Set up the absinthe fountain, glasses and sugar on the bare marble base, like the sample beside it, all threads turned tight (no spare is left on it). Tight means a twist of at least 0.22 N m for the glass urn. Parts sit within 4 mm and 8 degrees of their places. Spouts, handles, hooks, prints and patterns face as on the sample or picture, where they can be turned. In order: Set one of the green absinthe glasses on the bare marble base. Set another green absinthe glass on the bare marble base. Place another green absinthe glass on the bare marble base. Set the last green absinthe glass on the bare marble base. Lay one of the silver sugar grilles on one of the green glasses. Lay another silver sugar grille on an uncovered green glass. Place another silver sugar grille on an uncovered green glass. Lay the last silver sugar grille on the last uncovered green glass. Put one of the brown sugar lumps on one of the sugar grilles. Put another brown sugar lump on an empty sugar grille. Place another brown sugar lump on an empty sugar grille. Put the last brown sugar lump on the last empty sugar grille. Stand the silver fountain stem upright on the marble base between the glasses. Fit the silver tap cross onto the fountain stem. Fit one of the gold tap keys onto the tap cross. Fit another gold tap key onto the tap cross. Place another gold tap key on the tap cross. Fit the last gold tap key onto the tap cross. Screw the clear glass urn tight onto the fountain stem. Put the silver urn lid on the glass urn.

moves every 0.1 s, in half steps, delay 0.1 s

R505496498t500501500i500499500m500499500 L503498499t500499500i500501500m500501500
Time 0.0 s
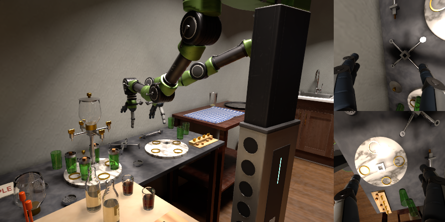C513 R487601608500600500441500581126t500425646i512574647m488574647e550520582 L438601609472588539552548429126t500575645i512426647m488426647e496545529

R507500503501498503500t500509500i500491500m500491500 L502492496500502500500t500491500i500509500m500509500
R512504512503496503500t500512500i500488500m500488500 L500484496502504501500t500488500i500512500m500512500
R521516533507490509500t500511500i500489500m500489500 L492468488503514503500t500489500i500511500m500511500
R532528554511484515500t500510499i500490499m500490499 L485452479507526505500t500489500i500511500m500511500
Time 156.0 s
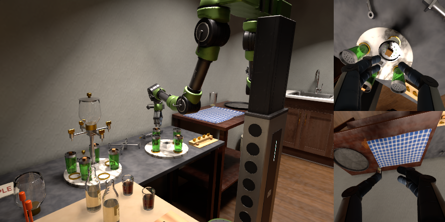C513 R669529721467587537425500434034t500474646i512525647m488525646e652552644 L490613622505598482529516594040t500529645i512472647m488472647e530562545

L626486500502516496500
L636492500502516494500
L641496500502516494500
L641504500500516494500
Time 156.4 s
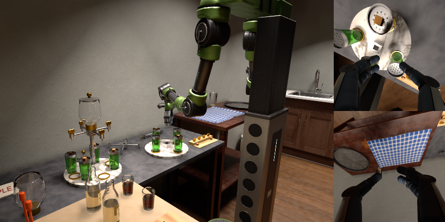C513 R669530721467587537425500434034t500474646i512525647m488525646e652552644 L510611623505598482537515592043t500530645i512471647m488471647e538565540

L641512500500516496500
L639524499500516496500
L636534500502516494500
L628550499502516494500
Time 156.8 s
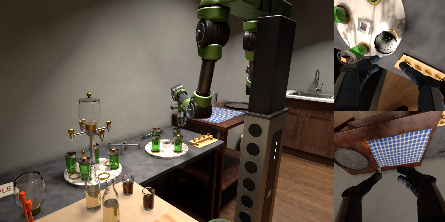C513 R669529721467587537425500434034t500474646i512525647m488525646e652552644 L532614623505598482545514588043t500530645i512471647m488471647e544567536

L617566499502514494500
L600582498502512496500
L581592499500510496500
L557592498
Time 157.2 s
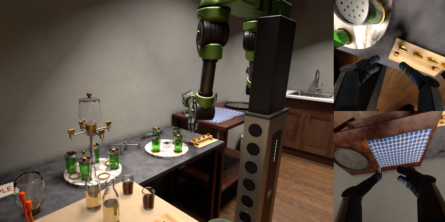C513 R669529721467587537425500434034t500474646i512525647m488525646e652552644 L549623624506598482552513585043t500530645i512471647m488471647e548568533

L538584498501504498500
L523566497
L512546496
L505526498
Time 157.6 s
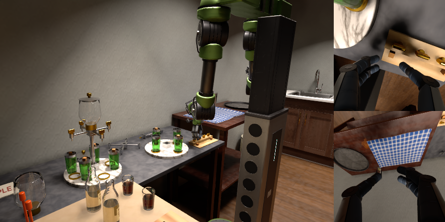C513 R669530721467587537425500434034t500474646i512525647m488525646e652552644 L557638624506598481554513583043t500530645i512471647m488471647e549567534

hold
hold
hold
hold
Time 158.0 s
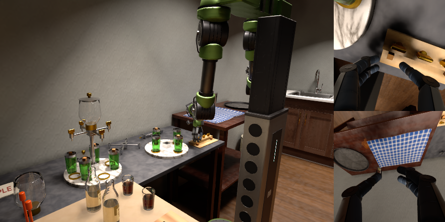C513 R669529721467587537425500434034t500474646i512525647m488525646e652552644 L558640624506598481554512583043t500530645i512471647m488471647e549567534

hold
L502506496t500496500i500504500m500504500
L502514496t500488500i500512500m500512500
L502524496i500512500m500512500
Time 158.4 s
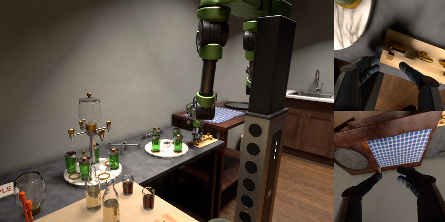C513 R669530721467587537425500434034t500474646i512525647m488525646e652552644 L558640624506598481554512583039t500528645i512472647m488472647e549567534

L501528498t500488500i500512500m500512500
L499528497t500499500i500502500m500501500
L498522499t500495499i500504499m500504499
L499514497t500497500i500503500m500503500
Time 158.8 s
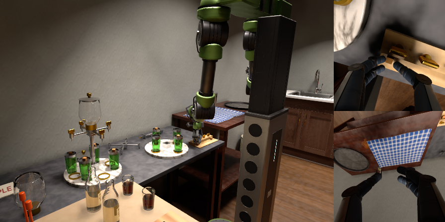C513 R669530721467587537425500434034t500474646i512525647m488525646e652552644 L558645624506598481554512583017t500518645i512483647m488483647e549567535

L501506498503500499500t500495499i500504499m500504499
Lt500498500i500503500m500502500
hold
Lt500495498i500505498m500503499
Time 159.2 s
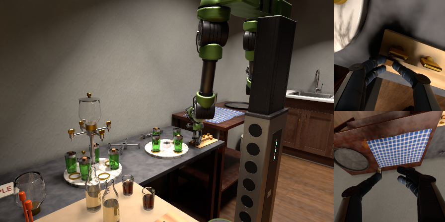C513 R669529721467587537425500434034t500474646i512525647m488525646e652552644 L558646624506598482554512583011t500514645i512485647m488486646e549567535

Lt500491496i500508497m500506498
Lt500491496i500508497m500506498
Li500509497m500505498
Lt500493498
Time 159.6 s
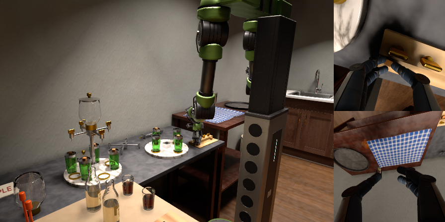C513 R669530721467587537425500434034t500474646i512525647m488525646e652552644 L558646624507598482554511583006t500511644i512486647m488492644e549567535

Li500510496
Lt500494498i500511496
hold
L499494497
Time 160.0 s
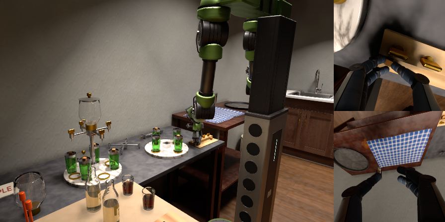C513 R669529721467587537425500434034t500474646i512525647m488525646e652552644 L558646624507598482554511583005t500511644i512485647m488493643e549567535

L499484497
L497466497
L493446495
L483422489500498500500
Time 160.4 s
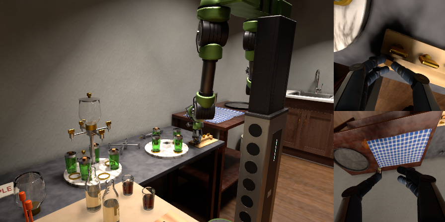C513 R669530721467587537425500434034t500474646i512525647m488525646e652552644 L557643624507598482554511583005t500511644i512485647m488493643e549567535

L469406481
L446400469500496500500
L426400459500494500500
L407412448498492499500
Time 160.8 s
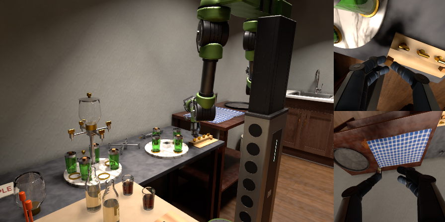C513 R669530721467587537425500434034t500474646i512525647m488525646e652552644 L552629621507598483553511584005t500511644i512485647m488493643e549568530

L395424441497490501500
L384438435497490501500
L379448432499490502500
L375460431500490500500
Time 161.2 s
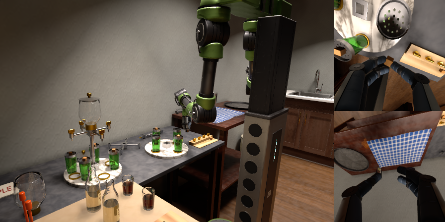C513 R669529721467587537425500434034t500474646i512525647m488525646e652552644 L538618613508598483549511586005t500511644i512485647m488493643e548569525

L373468430500490500500
L371478429499488502500
L369484429497488501500
L369492429497488501500
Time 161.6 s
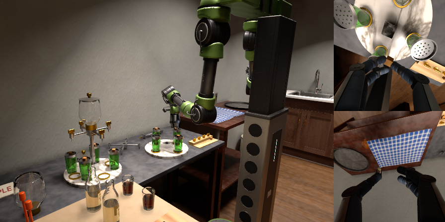C513 R669529721467587537425500434034t500474646i512525647m488525646e652552644 L518612603509598484544511589005t500511644i512485647m488493643e547569522

L371498429499490502500
L383508437499490502500
L397514444499492502500
L426516459t500494498i500512495m500501500
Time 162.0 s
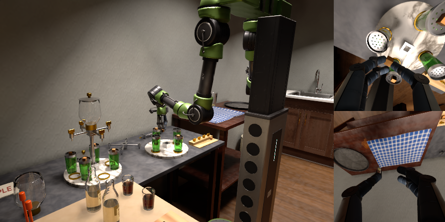C513 R669529721467587537425500434034t500474646i512525647m488525646e652552644 L495612591510598484538511592005t500511644i512485647m488493643e543569523

L449512470500496500500
L475508483
hold
hold
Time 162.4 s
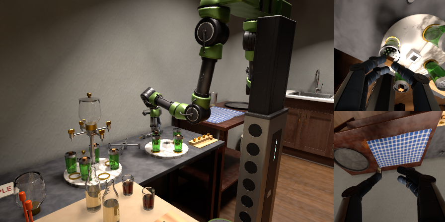C513 R669529721467587537425500434034t500474646i512525647m488525646e652552644 L487614586511598484536511593004t500512644i512486646m488494643e540568524

hold
L499500497499502502500
L499502497499506502500
L499504497498512504500
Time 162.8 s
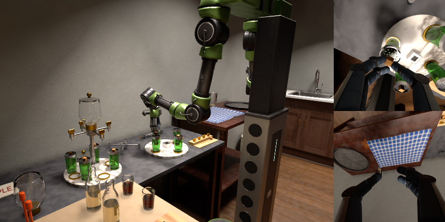C513 R669529721467587537425500434034t500474646i512525647m488525646e652552644 L487614586510598484536512593004t500512644i512486646m488494643e540568524

L501506498500518504500
L502506496500520504500
L502508496
L500510496
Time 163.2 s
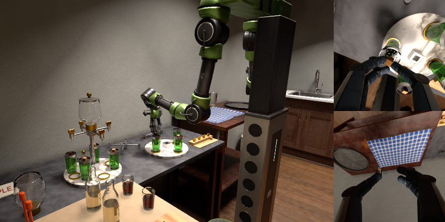C513 R669530721467587537425500434034t500474646i512525647m488525646e652552644 L487615586507598483544513589004t500512644i512486646m488494643e540568524

L499512497
L499512497
L499512497
L499512497
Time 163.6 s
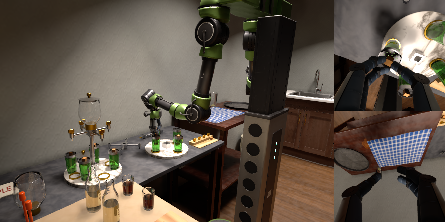C513 R669529721467587537425500434034t500474646i512525647m488525646e652552644 L487617586506598482546513588004t500512644i512486646m488494643e540568524

L502512496
L502512496
hold
hold
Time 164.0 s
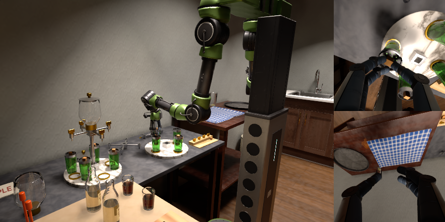C513 R669530721467587537425500434034t500474646i512525647m488525646e652552644 L487619586506598482546513588004t500512644i512486646m488494643e540568524

L499502497
hold
hold
Lt500495498i500509497
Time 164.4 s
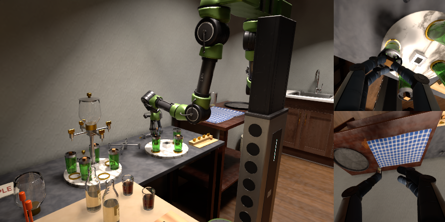C513 R669529721467587537425500434034t500474646i512525647m488525646e652552644 L487620586506598482546513588004t500512644i512486646m488494643e540568524

L501500498t500498499i500503499
L501498498t500501500i500499500m500499500
L501496498t500502500i500498500m500498500
L500492496t500503500i500498500m500497500
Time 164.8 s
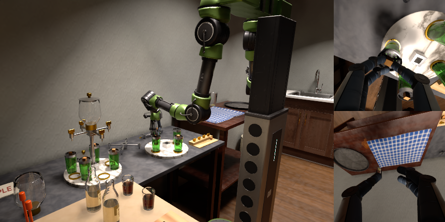C513 R669530721467587537425500434034t500474646i512525647m488525646e652552644 L487619586506598482546513588006t500512644i512485646m488494643e540568524

L500486496t500502500
L500478496
L501472498t500501501i500501500m500495502
L501472498t500502501m500494502
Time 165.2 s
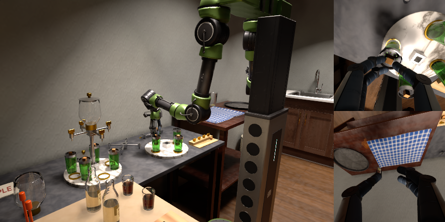C513 R669529721467587537425500434034t500474646i512525647m488525646e652552644 L487617586506598482546513588011t500515645i512483647m488491644e540568524

L501476498m500494502
hold
L499492497t500501500m500497501
hold
